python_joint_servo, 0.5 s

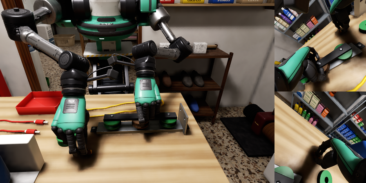R joints 89 20 -96 66 -128 58 -115, 673 -68 33, 1 0 -100, 100 -8 1, 19, tips 16 30 124, 24 65 125, 7 61 125, -10 43 56, -22 42 51. L joints 51 28 -47 95 26 -77 40, 591 103 38, 0 0 -100, -100 8 0, 22, tips 16 -21 106, 17 -72 107, 6 -44 74, -10 -40 66, -22 -39 60. Torso joints 242. Base. Camera 1021 36 383, -87 11 -49, 13 99 0
right.servo_j([1.551, 0.343, -1.682, 1.159, -2.233, 1.017, -2.004])
right.gripper.move(0.019)
right.move_thumb(0.016, 0.030, 0.124)
right.move_index(0.024, 0.065, 0.125)
right.move_middle(0.007, 0.061, 0.125)
right.move_ring(-0.010, 0.043, 0.056)
right.move_little(-0.022, 0.042, 0.051)
left.servo_j([0.883, 0.484, -0.812, 1.658, 0.453, -1.352, 0.697])
left.gripper.move(0.022)
left.move_thumb(0.016, -0.021, 0.106)
left.move_index(0.017, -0.072, 0.107)
left.move_middle(0.006, -0.044, 0.074)
left.move_ring(-0.010, -0.040, 0.066)
left.move_little(-0.022, -0.039, 0.060)
torso.move(0.242)
base.move(0.000, 0.000, 0.000)

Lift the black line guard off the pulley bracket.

right.servo_j([1.624, 0.366, -1.648, 1.206, -2.173, 1.093, -2.043])
right.gripper.move(0.072)
right.move_thumb(0.015, 0.004, 0.124)
right.move_index(0.024, 0.091, 0.125)
right.move_middle(0.007, 0.089, 0.125)
right.move_ring(-0.010, 0.040, 0.065)
right.move_little(-0.021, 0.040, 0.058)
left.servo_j([0.880, 0.483, -0.814, 1.656, 0.450, -1.348, 0.698])
left.move_thumb(0.017, -0.021, 0.107)
left.move_index(0.017, -0.073, 0.108)
left.move_little(-0.021, -0.040, 0.060)
